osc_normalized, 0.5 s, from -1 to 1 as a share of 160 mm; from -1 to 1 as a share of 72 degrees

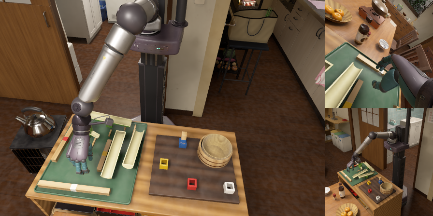R 687 -91 102, -1 1 -100, 100 8 -1, 38, tips 15 20 124, 23 73 125, 6 73 125, -10 40 66, -21 39 60. Base. Camera 1071 246 853, -71 -10 -70, -18 98 4

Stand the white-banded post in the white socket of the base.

[0.330, -0.491, -0.141, -0.142, -0.011, -0.003, 0.21, 0.000, 0.000, 0.000, 0.000, 0.000, 0.000, 0.000, 0.000, 0.000, 0.000, 0.000, 0.000, 0.000, 0.000, 0.000, 0.000, 0.000, 0.000]
